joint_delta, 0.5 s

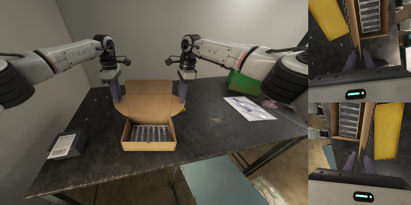R joints 105 11 -103 44 -72 95 -58, 611 -143 217, -1 0 -100, 100 0 -1, 32. L joints 103 18 -97 47 -79 97 -62, 612 194 216, -1 0 -100, -100 1 1, 30. Torso joints 387. Base. Head 0 37. Camera 157 0 530, 80 0 -60, 0 -100 0

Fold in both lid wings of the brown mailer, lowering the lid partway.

R501501500501500501500489 L500500500500500500500491 B500500500 E500500
